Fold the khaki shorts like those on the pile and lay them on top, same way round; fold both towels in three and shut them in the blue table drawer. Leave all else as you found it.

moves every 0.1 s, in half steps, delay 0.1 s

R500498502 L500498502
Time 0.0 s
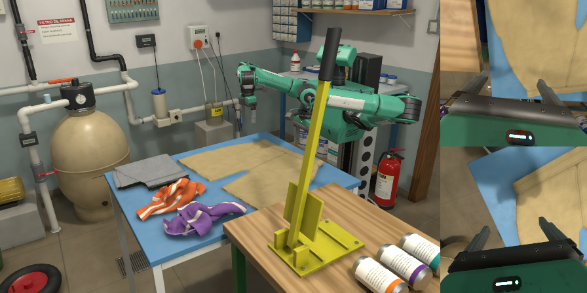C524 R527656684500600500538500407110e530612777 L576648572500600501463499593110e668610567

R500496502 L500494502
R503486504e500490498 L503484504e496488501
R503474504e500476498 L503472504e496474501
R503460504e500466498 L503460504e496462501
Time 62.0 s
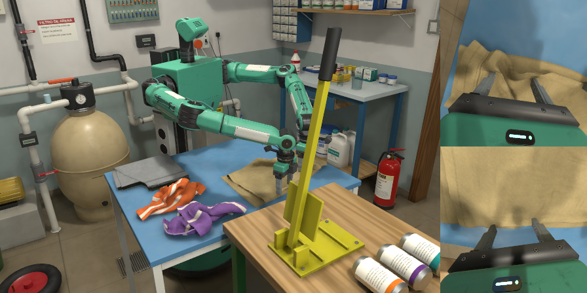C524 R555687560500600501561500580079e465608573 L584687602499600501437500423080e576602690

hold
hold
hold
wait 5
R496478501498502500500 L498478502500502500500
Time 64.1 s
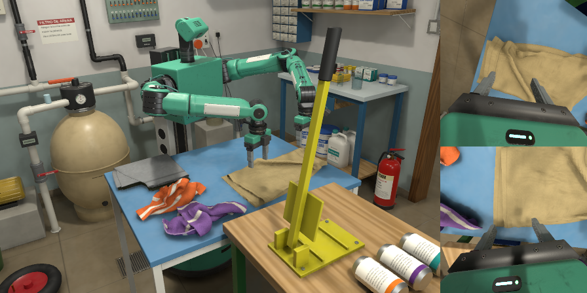C524 R527656562501600500568500573079e433589562 L583658610500600500428500431080e580584702

R414462509500504502500 L495468527500504500500
R416462509 L495468527500504500500
R416462509500502500500 L497468527500504502500
R416464509502502500500e424490505 L497468525500504502500
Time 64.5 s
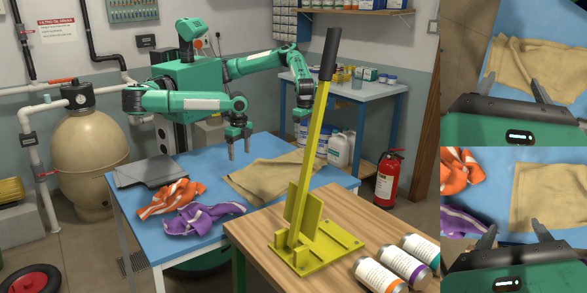C524 R508648563500600499570500572079e415586560 L582651615501600499426500433080e582578708

R416464509502504502500e424496507 L495468527500504500500
R416462509e424502509 L495468527
R415462511e425504513 L497468527500504500500
R416462511500502500500 L497468527
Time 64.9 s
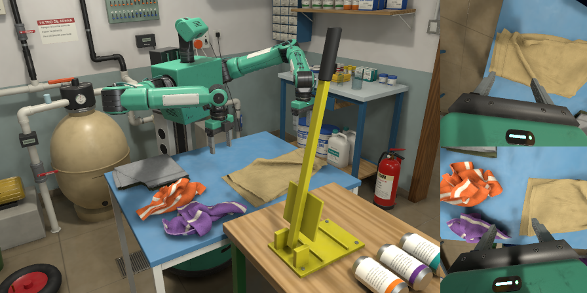C524 R488640564500600500571500570079e392585563 L581644621500600499424500435080e584574714

R420464510 L495470527500504500500
R436472507500502502500 L496474521
R454480505500502502500 L499484515
R478490504 L502492508
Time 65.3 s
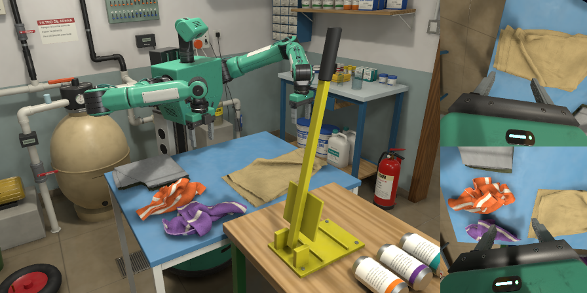C524 R474634565501600500572499569079e380588565 L581638625500600499422500437080e584572718

R495496503
hold
hold
hold
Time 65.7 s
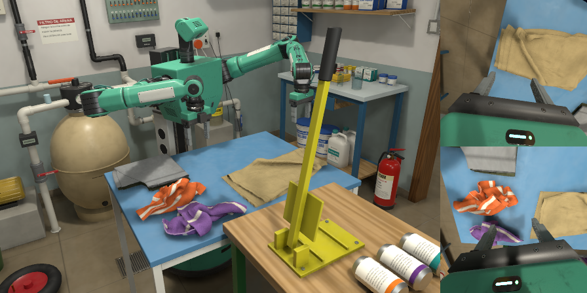C524 R471633566500600500572500569079e378589566 L581638625500600500422500437080e584571719

hold
R515506501 L503506504500502500497
R533516499 L509516502500502500493e500506492
R553528497 L515526501
R565536497498502500497 L516530499500500500494
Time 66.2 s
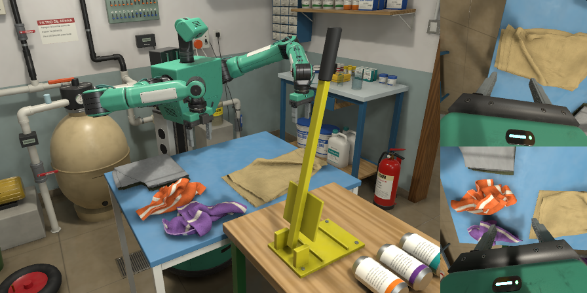C524 R476635565500600500572500569079e384587564 L582640625500600500422500438073e585572718

R569540496 L518534498500502500500
R567538497 L518534498500502500495
R567536497e569496488 L516532501500502500500
R567536497500502498497e574496491 L516532501500502500495
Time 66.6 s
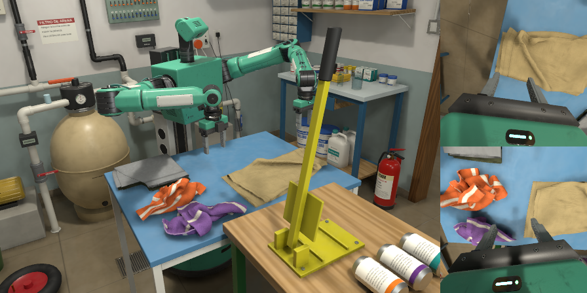C524 R489643564499600500573500568076e395587562 L585647624500600500421500439062e585576717

R569536496 L516532501
R569538496 L516534499500502500494
R569538496 L516534499e502522487
R567538497500502500496 L518534498500502500493e500518488
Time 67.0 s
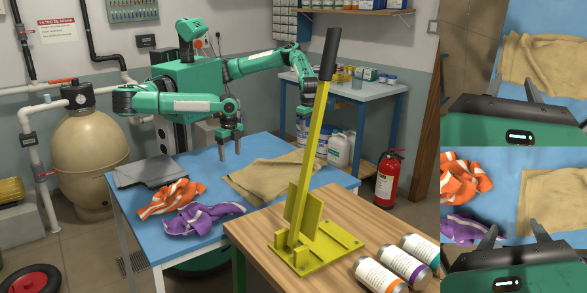C524 R503652563500600500574500568073e410587560 L589654624500600500420500440051e586581716

R567538497 L516534501
R567538497 L516534501500502498493
R569538496 L516536499500504498500
R567540497498502498495 L516536499498504500490
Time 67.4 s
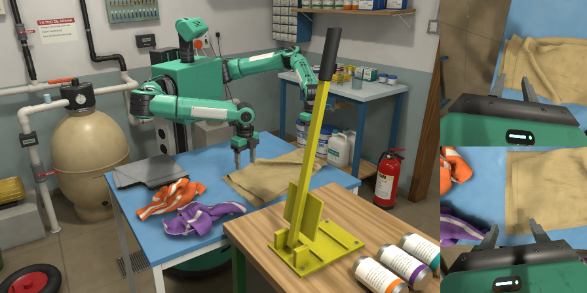C524 R518660562499600501574500567069e425590560 L593662623500600500419500441037e587584714

R565542497 L516536499
R563542497500502498496 L516538501500502500485
R559546498500502500500 L515542501500504500500
R553552499498502500500 L513548502500504500500e497528486
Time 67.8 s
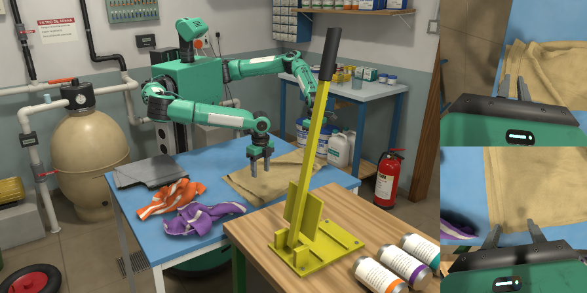C524 R533670561500600500575500566060e440595562 L597670622500600500418500443012e587590713

R541560502 L509560504
R527562505500502498500e542536514 L507566505500502498500
R515548505e529526510 L503550505
R507526503 L501526504
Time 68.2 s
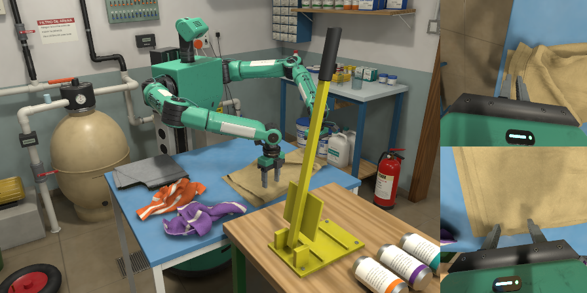C524 R542684561500600500576500565060e452603566 L599685623500600500417500445012e587598711

R502514502 L498516502
R500512502 L498514502
R500508502 L498510502
R500502502
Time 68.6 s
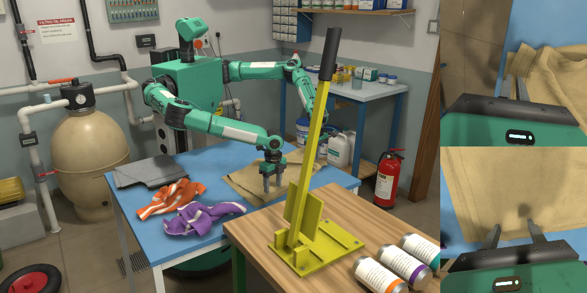C524 R543687561500600500576500565060e453605566 L599688623500600500417500445012e587600710

hold
hold
R496498499
R491498498
R487498497
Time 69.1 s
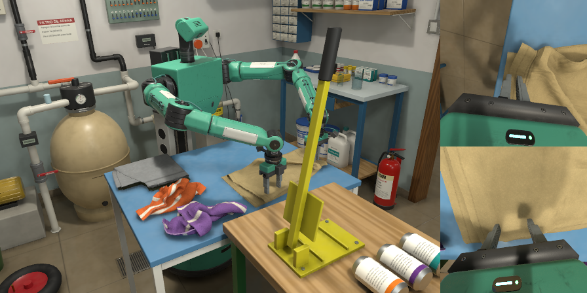C524 R543688561500600500576500565060e453605566 L599688623500600500417500445012e587600710

R485498495
R482498493
R482498493
R484498493
